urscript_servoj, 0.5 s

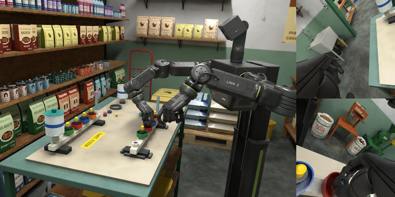R joints 90 15 -104 64 134 -75 -88, 514 1 111, -2 -2 -100, -61 79 -1, 20, tips 13 21 105, 21 54 106, 6 54 105, -9 35 47, -18 35 43. L joints 102 77 -88 103 73 -74 39, 531 406 264, 0 -1 -100, -98 -20 1, 28, tips 13 -11 90, 13 -68 92, 5 -37 62, -9 -34 55, -18 -33 50. Torso joints 754. Base. Camera 813 1207 598, -23 -93 -28, -97 23 5
servoj([1.5762, 0.2539, -1.8149, 1.1177, 2.3405, -1.3087, -1.5310]) # right
rq_move(191) # right
set_thumb([0.013, 0.021, 0.105]) # right
set_index([0.021, 0.054, 0.106]) # right
set_middle([0.006, 0.054, 0.105]) # right
set_ring([-0.009, 0.035, 0.047]) # right
set_little([-0.018, 0.035, 0.043]) # right
servoj([1.7750, 1.3437, -1.5281, 1.8052, 1.2766, -1.2847, 0.6852]) # left
rq_move(166) # left
set_thumb([0.013, -0.011, 0.090]) # left
set_index([0.013, -0.068, 0.092]) # left
set_middle([0.005, -0.037, 0.062]) # left
set_ring([-0.009, -0.034, 0.055]) # left
set_little([-0.018, -0.033, 0.050]) # left
set_torso([0.754])
set_base([0.000, 0.000, 0.0000])

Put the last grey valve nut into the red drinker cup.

servoj([1.5755, 0.2966, -1.8248, 1.1878, 2.3276, -1.2091, -1.4401]) # right
rq_move(238) # right
set_thumb([0.015, 0.036, 0.101]) # right
set_index([0.019, 0.046, 0.104]) # right
set_middle([0.005, 0.050, 0.104]) # right
rq_move(164) # left
set_thumb([0.012, -0.011, 0.090]) # left
set_little([-0.018, -0.033, 0.049]) # left
set_base([0.000, 0.000, 0.0002])
